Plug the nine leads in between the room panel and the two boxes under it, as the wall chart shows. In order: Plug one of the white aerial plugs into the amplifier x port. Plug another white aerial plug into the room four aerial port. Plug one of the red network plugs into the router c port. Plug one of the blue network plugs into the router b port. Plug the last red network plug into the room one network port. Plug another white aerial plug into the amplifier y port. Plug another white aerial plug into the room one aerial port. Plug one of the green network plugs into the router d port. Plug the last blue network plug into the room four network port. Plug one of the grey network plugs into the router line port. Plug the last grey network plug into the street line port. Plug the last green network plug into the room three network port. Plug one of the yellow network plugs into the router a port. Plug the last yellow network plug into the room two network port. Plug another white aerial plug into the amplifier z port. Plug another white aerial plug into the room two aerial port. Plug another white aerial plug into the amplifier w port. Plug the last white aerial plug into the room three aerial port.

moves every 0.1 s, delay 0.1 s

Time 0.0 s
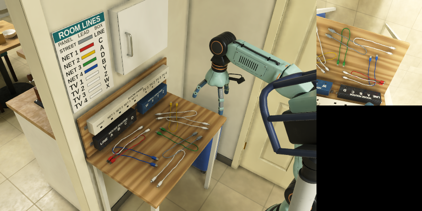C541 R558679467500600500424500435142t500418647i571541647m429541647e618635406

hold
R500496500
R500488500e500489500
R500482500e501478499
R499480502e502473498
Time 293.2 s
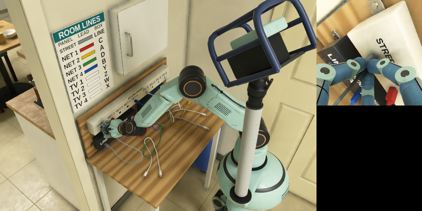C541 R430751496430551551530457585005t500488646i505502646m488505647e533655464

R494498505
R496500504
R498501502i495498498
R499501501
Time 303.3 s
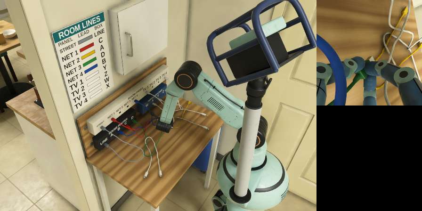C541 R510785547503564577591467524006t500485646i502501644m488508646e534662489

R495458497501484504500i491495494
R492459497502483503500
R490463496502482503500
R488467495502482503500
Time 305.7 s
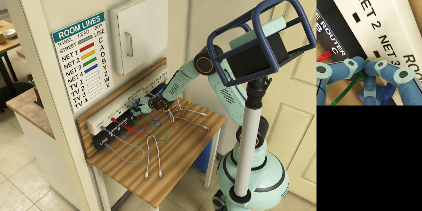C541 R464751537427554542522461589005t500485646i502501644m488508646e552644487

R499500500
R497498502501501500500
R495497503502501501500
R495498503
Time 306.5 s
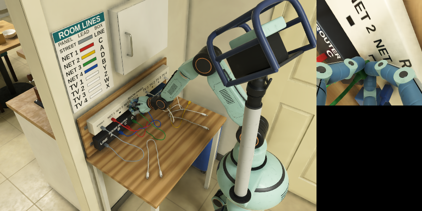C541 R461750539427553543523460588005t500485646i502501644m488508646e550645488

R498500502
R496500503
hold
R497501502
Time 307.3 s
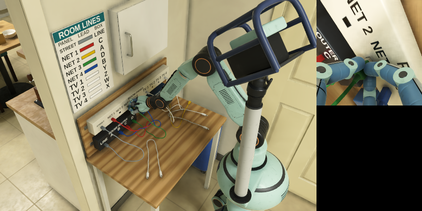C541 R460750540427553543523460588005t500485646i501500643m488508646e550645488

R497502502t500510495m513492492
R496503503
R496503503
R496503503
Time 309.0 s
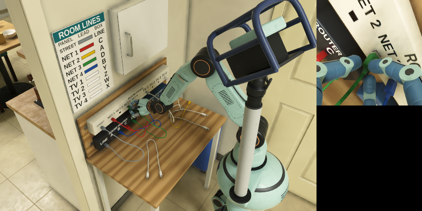C541 R463752537431551551531457585016t500481645i507503644m483510646e548646486

Ri498499499
hold
Rt500504501i504503503m503498501
Ri505503503
Rt500504500m504498500
Rt500506500m505497500
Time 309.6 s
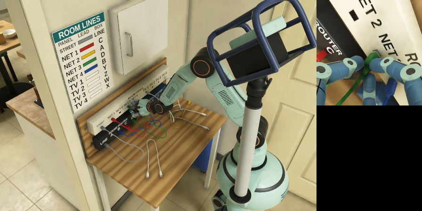C541 R463752537431551551531456585013t500484647i510505646m485509647e548646486

Rm505497500
Rt500503500m502498500
Rt500505497i492496496m507495495
hold
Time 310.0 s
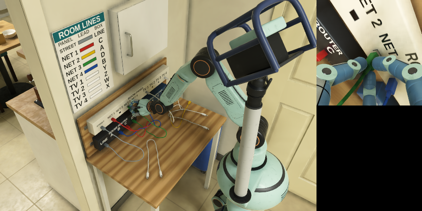C541 R463752537431551551531456585010t500488647i512506647m488507648e548646486

Rt500507496i491495496m509495495
Rt500506497i495497498
hold
Rm508495496
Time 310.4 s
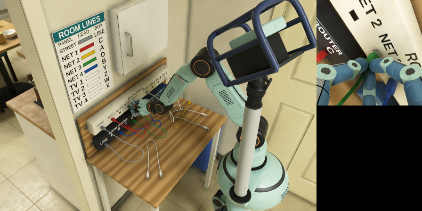C541 R463752537431551551531456585006t500489646i508504645m489506646e548646486

R499499501
R498499502
R496498502
R495499503
R494499504
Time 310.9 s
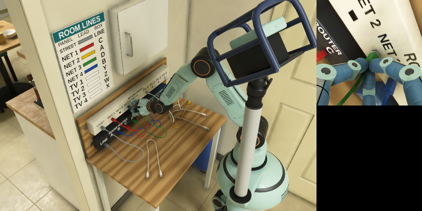C541 R463751537431551551531456585005t500489646i508504645m489506647e548646486

R493500506
R492500506
R491499506
R493498505
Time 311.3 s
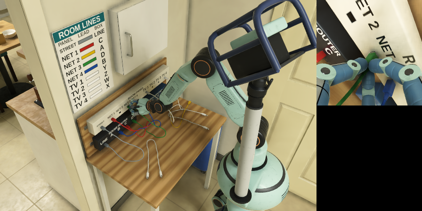C541 R462751538431551551530456585005t500489646i507504645m489505646e548646486

R494497505
R494497504
R496498503
R498499502
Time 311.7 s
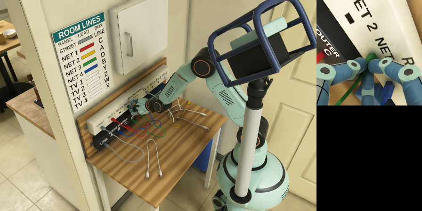C541 R462751538431552551530456585005t500488646i506503645m488504647e548646486

R499500501
R501500499
R501500499500500501500
Rt500506498i496498498
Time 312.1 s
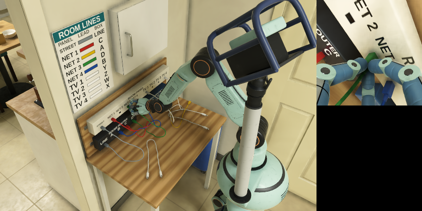C541 R462751538431551551531456585005t500489646i506503645m488505647e548646486

Rt500506497i495497497m510496495
Rt500507497i494497497m511495495
Rm511495494
R500500500t500503498i498499498m507497496
Rt500495500i507504501m499502499
Rt500489501i512507502m493505500
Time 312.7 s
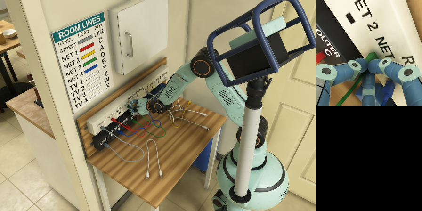C541 R462751538431551551531457585006t500489646i507504644m488506647e548646486

Rt500489501i513508503m492506500
hold
R500499499i504502500m496502500
R502495499m499500500
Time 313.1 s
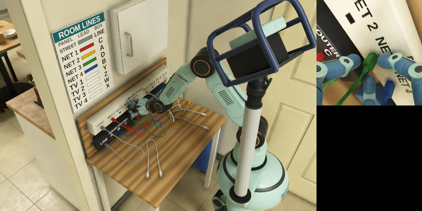C541 R462751538431551551531457585028t500478647i519511647m481511647e548646486

R505489498501500501500
R511481498501501502500
R517476500500503502500
R529474506499507502500
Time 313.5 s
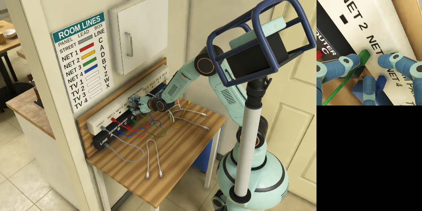C541 R465745537430549552533456584028t500478647i519511646m481511647e552643484

R539477513499511502500
R544485520499515502500
R545493524498517501500
R545500527497518500500
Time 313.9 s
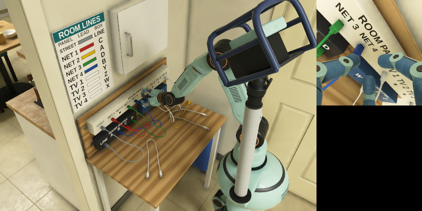C541 R483736544439548563548459577028t500478647i519511646m481511647e563635481

R544505526497519500500
R543510526497520500500
R540513525496519499500
R538516525496519499500
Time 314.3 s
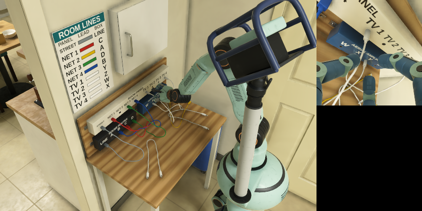C541 R504740557460552576570464562028t500478647i519511646m481511647e567633483

R537519524496520498500
R535522522496520498500
R534524521496519498500
R533527522496519498500
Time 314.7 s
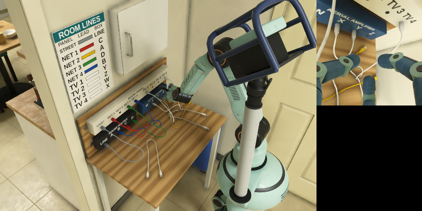C541 R520749567484557580584465542028t500478647i519511646m481511647e564637489

R531528522496519498500
R530529523497519498500
R528531524497519498500
R526534525497519499500
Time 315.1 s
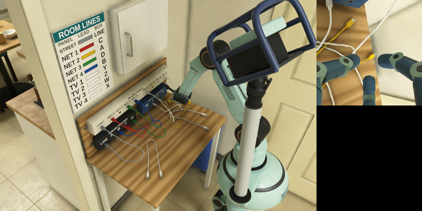C541 R533760575505561579591465522028t500478647i519511646m481511647e559643496

R526536528498519500500
R524537529498517500500
R522538529498516500500
R517533526500513500500
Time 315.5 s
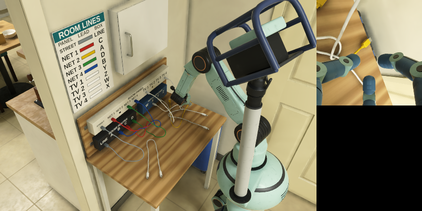C541 R544776587526564572594465498028t500478647i519511646m481511647e554656509

R513527522500509500500
R509520515500505500500
R506514510
R503507505
